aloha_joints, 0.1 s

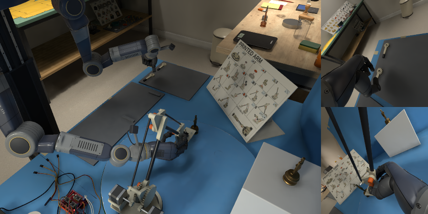R joints 7 30 -42 46 135 -25 -37, 614 73 118, 11 97 -19, 99 -11 2, 28, tips 15 26 124, 21 69 125, 4 69 125, -13 64 121, -28 66 110. L joints 65 13 -30 90 -30 -101 86, 284 519 68, 1 -1 -100, 61 -80 2, 10, tips 18 -29 106, 18 -64 107, 6 -44 74, -10 -40 66, -21 -39 60. Torso joints 622. Base. Camera 838 -548 816, -33 69 -65, 90 43 -1
[1.126, 0.234, -0.523, 1.578, -0.523, -1.770, 1.499, 0.11, 0.018, -0.029, 0.106, 0.018, -0.064, 0.107, 0.006, -0.044, 0.074, -0.010, -0.040, 0.066, -0.021, -0.039, 0.060, 0.126, 0.522, -0.728, 0.804, 2.353, -0.431, -0.650, 0.29, 0.015, 0.026, 0.124, 0.021, 0.069, 0.125, 0.004, 0.069, 0.125, -0.013, 0.064, 0.121, -0.028, 0.066, 0.110, 0.622, 0.000, 0.000, 0.000]

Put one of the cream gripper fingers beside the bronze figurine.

[1.136, 0.270, -0.489, 1.502, -0.521, -1.776, 1.562, 0.11, 0.018, -0.029, 0.106, 0.018, -0.064, 0.107, 0.006, -0.044, 0.075, -0.010, -0.040, 0.066, -0.021, -0.039, 0.060, 0.126, 0.521, -0.727, 0.804, 2.353, -0.432, -0.651, 0.13, 0.015, 0.041, 0.120, 0.020, 0.058, 0.122, 0.005, 0.064, 0.124, -0.013, 0.064, 0.121, -0.027, 0.067, 0.110, 0.622, 0.000, 0.000, 0.000]
